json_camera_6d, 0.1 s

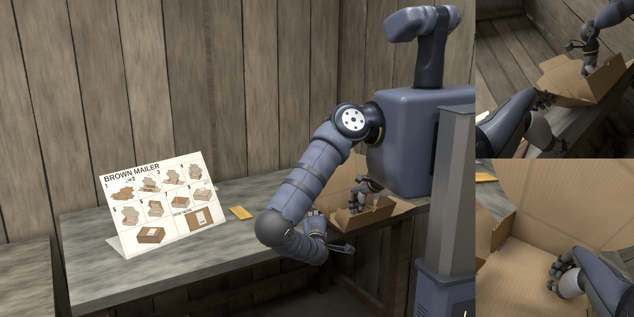R 468 212 1630, -12 96 26, -35 -28 89, 8, tips 15 35 125, 21 59 126, 4 57 125, -13 60 122, -28 61 109. L 285 255 1438, 15 36 92, -6 93 -35, 78, tips 15 0 125, 21 -94 125, 4 -94 125, -13 -95 122, -27 -92 108. Base. Camera 1522, -4 -95 -30
{"right": {"position": [0.468, 0.212, 1.630], "rotation": [-0.931, -0.013, -0.365, -0.346, -0.284, 0.894], "gripper": 0.008, "thumb": [0.015, 0.035, 0.125], "index": [0.021, 0.059, 0.126], "middle": [0.004, 0.057, 0.125], "ring": [-0.013, 0.060, 0.122], "little": [-0.028, 0.061, 0.109]}, "left": {"position": [0.285, 0.255, 1.438], "rotation": [0.986, 0.004, -0.167, -0.064, 0.933, -0.354], "gripper": 0.078, "thumb": [0.015, 0.000, 0.125], "index": [0.021, -0.094, 0.125], "middle": [0.004, -0.094, 0.125], "ring": [-0.013, -0.095, 0.122], "little": [-0.027, -0.092, 0.108]}, "base": [0.000, 0.000, 0.000]}

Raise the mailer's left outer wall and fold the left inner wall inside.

{"right": {"position": [0.470, 0.227, 1.633], "rotation": [-0.932, -0.023, -0.362, -0.344, -0.259, 0.903], "gripper": 0.022, "thumb": [0.015, 0.035, 0.125], "index": [0.021, 0.059, 0.126], "middle": [0.003, 0.085, 0.133], "ring": [-0.013, 0.060, 0.123], "little": [-0.028, 0.061, 0.109]}, "left": {"position": [0.284, 0.255, 1.441], "rotation": [0.986, 0.004, -0.167, -0.064, 0.931, -0.360], "gripper": 0.080, "thumb": [0.015, 0.001, 0.124], "index": [0.021, -0.095, 0.126], "middle": [0.004, -0.095, 0.125], "ring": [-0.013, -0.095, 0.122], "little": [-0.028, -0.095, 0.106]}, "base": [0.000, 0.000, 0.000]}
